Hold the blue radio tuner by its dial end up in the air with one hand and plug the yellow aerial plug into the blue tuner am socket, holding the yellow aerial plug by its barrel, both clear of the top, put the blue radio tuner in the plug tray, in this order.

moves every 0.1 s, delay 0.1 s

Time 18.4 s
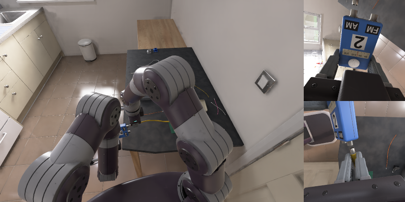C551 R472664343497600507471493595011e504556302 L444669335479542588518590461064e462579300

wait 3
R501499498
hold
R501499499
hold
hold
R498499498
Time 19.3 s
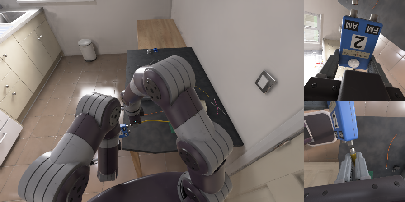C550 R473664342497600507471493596011e504556302 L444669335479542588518590461064e462579300

R496499496
hold
hold
hold
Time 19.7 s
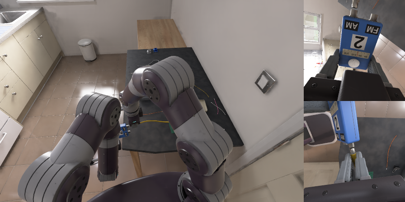C550 R472664342497600507471493596011e504556302 L444669335479542588518590461064e462579300

R499499499
R497498499
R497499498
R496499498
R495500497
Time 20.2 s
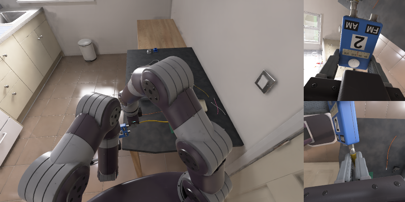C551 R471664342497600507471493596011e503556302 L444669334479542588518590461064e462579300

R494500497
R495499497
R496499498
hold
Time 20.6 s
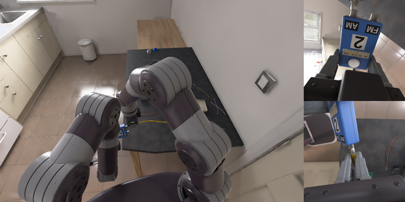C551 R470664341498600507472493596011e503556302 L443669334478542588518590461064e462579300

hold
R500499499
R503499499
R505499500
R507499500
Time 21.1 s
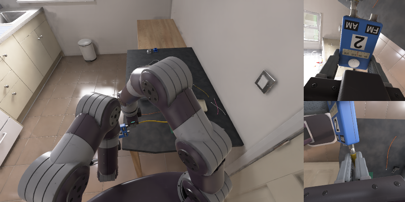C551 R470664341497600507471493596011e503556302 L444669334479542588518590461064e462579300

R505499500
hold
hold
hold
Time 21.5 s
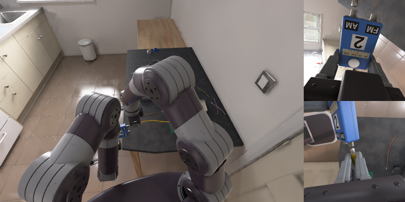C551 R472664342497600507471493596011e504556302 L444669335479542588518590461064e462579300

R500500499
hold
R500500499
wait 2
R498499498
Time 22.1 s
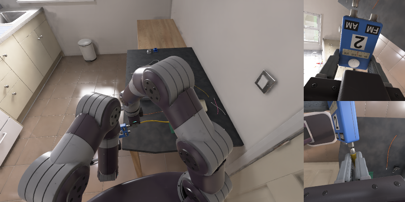C551 R472665342497600507471493596011e504556302 L444669335479542588518590461064e462579300

R497499497
R497499497
R496500498
R495500497
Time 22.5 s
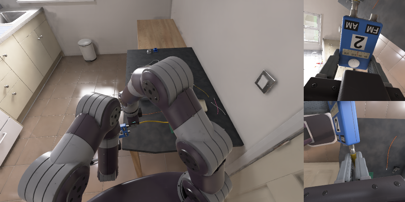C550 R471665341497600507471493596011e503556302 L444669334480542588518590461064e462579300

R495500497
R496499498
R497499498
hold
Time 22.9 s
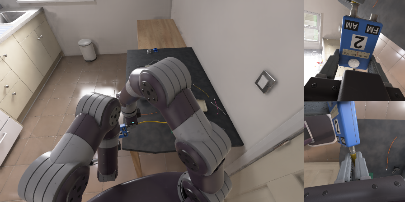C550 R469665341498600507471493596011e502556302 L443669334479542588518590461064e462579300

hold
R496499498
R494500497
R492500497
R491499496
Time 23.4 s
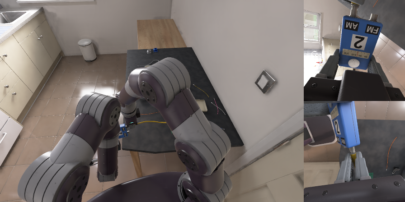C551 R469665341498600507471493596011e502557302 L443669334478542588518590461064e462579300

hold
hold
R496499498
hold
R497499498
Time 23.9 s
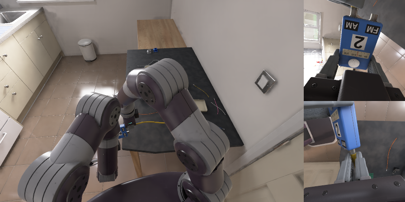C550 R467665340499600507471493596011e501557302 L443669334478542588518590461064e462579300

R499499499
R503498500
R505498500
R506499500
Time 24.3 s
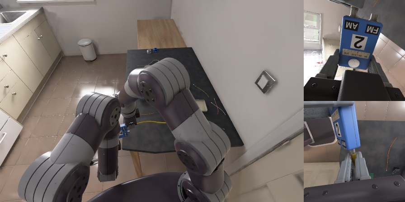C550 R468665341497600507471493596011e502557302 L444669334479542588518590461064e462579300

R505499500
hold
hold
R500500498
R498500498500499500519
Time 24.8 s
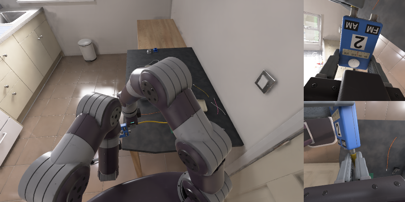C551 R469665341497600507472492596011e503556302 L444669335480542589517591461064e463579299

hold
hold
R500499499
R501497499
R503487498
